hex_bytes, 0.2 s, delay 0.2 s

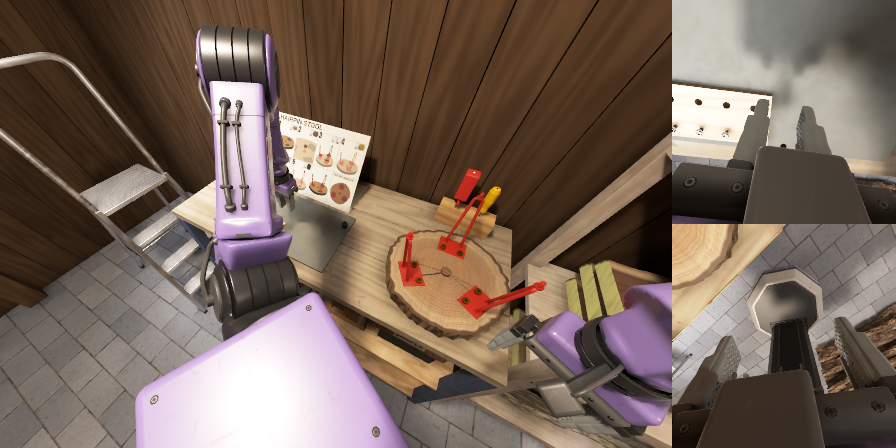R 283 388 47, 0 100 0, 53 0 -85, 94. L -173 555 572, 2 100 6, 85 1 -52, 29. Base. Head 58 49. Camera 665, 0 75 66, 100 0 0

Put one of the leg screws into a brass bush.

8008008008008008000006CA79289B80B815712AFB800800800800800
